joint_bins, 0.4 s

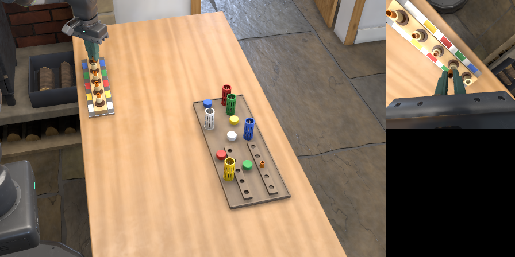R joints -57 42 75 0 63 11, 414 427 90, 0 0 -100, -72 69 0, 11. Torso joints 448. Base. Camera 359 -895 1040, 20 68 -71, 96 -28 0

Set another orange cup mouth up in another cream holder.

126 129 128 128 127 130 19 128 128 128 128
